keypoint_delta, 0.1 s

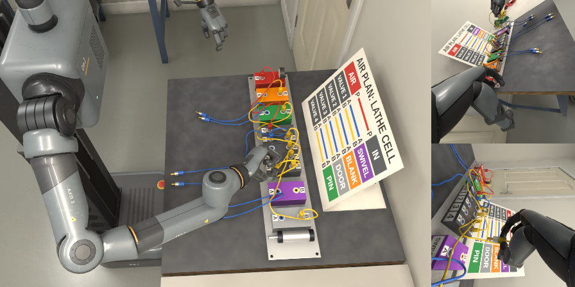R 132 971 535, 82 58 2, 19 -30 93, 1, tips 16 33 107, 25 55 109, 6 46 63, -14 43 56. L -53 1015 1089, 0 100 1, -59 -1 80, 39, tips 17 -8 116, 27 -85 117, 6 -44 75, -13 -40 66. Base. Camera 1137, -4 84 54, 100 5 0

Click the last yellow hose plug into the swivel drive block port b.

R523517492519470497517471489t506522488i498479483m500500500r500500500 L500500500498501504503501497t500501500i500500500m500500500r500500499 B500500500
